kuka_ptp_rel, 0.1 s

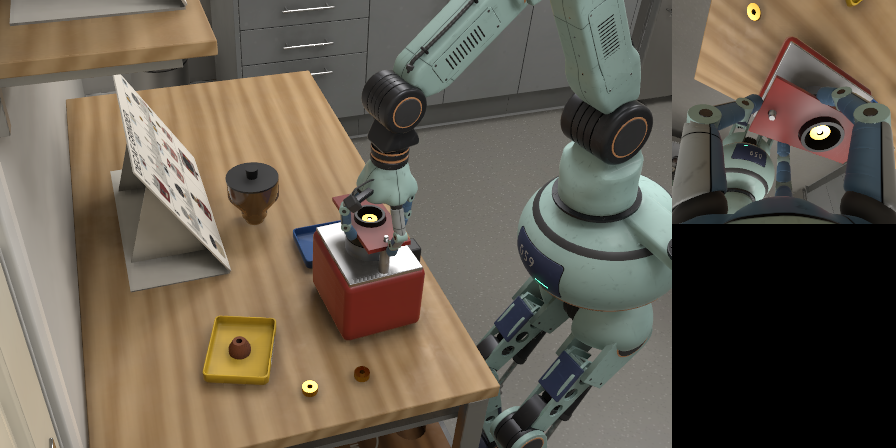R joints -5 12 109 -1 51 98, 426 40 204, 0 0 -100, -3 -100 0, 73, tips 0 -35 146, 44 24 146, -43 24 146. Torso joints 262. Base. Camera 895 928 1002, -31 -73 -61, -92 38 2

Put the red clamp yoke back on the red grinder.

PTP_REL {A1 0.09, A2 0.04, A3 -0.10, A4 0.06, A5 0.09, A6 -0.99}
GRIP(58.8)
